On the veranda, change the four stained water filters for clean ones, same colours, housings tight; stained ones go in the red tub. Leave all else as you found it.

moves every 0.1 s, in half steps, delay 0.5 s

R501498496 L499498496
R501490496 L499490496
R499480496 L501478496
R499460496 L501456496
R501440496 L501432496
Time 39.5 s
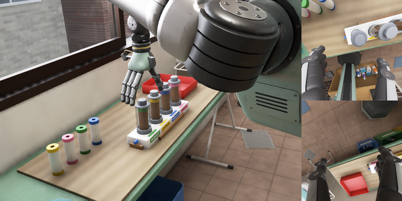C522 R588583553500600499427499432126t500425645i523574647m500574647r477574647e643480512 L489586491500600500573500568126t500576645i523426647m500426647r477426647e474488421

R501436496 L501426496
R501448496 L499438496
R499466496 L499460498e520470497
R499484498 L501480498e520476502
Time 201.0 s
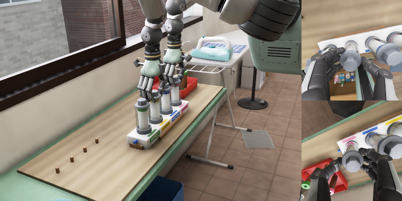C522 R520602561500600499427499431048t500470644i523526646m500535647r477526646e574501603 L497602522500600500571500571048t500530644i523475645m500465646r477473646e492483462

R503496497500498500500t500500499i500501500m500501500r500501500 L503498497500500500500t500500499m500499500r500499500
Rt500498500i500503500m500503500r500503500 L501498496500498500500t500502500i500497500m500497500r500497500
R501496498500498500500t500494500i500509500m500506500r500510500 L501496496t500507500i500491500m500493500r500490500
R501492498t500489500i500513500m500509500r500516500 L501492496500498500500t500512500i500484500m500491500r500487500
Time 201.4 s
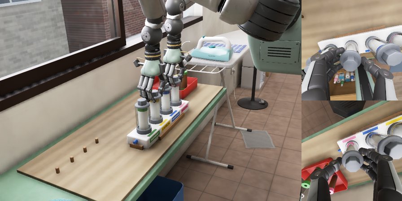C522 R520602561500600500428500431050t500468644i523527646m500536647r477526646e573500602 L497601522499600499571501571051t500532644i523474646m500463647r477472646e492483462

R501480496t500488500i500514500m500510499r500515500 L501480498t500513501i500485501m500490500r500487501
R502468499t500488500i500513500m500510499r500512500 L502468499t500512501i500488501m500490500r500489501
R502454499e506468495 L502454499m500494500r500493500
R505442497m500503500e508444488 L503440497t500504500m500498500
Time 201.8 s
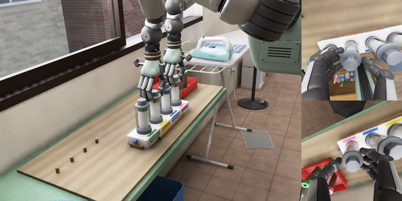C522 R520602561500600500429500430054t500466644i523529646m500537647r477528646e574500602 L497601522500600500570500571054t500534644i523472646m500462646r477471646e492483462

R513432491m500499500e516440490 L518422489500502500500m500501500
R521424485500502500500m500498500e523448494 L534406479500504500500i500499500m500502500r500499500
R531424480500504500500m500497500e526444491 L538416476500506500500m500503500
R537430480500504500500e528444490 L537436480m500503500
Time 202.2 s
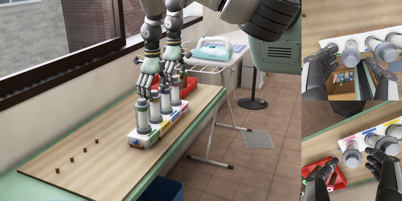C522 R520598561500600500429500430076t500455644i523543646m500548647r477544646e574498603 L497598522500600500569500572077t500546645i523456647m500451647r477456647e492481461

R530450484500504500500e523464494 L525462487
R520466487 L510484495498502499500
R510482495 L501496498
R503494497 L498498499500500500500
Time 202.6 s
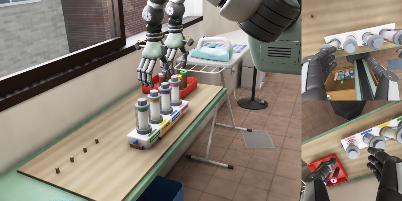C522 R522584559500600500429500430082t500450644i523548646m500550646r477548646e579486601 L501582520500600500570500571082t500549645i523453647m500449647r477453646e496470454

hold
hold
hold
R502498499
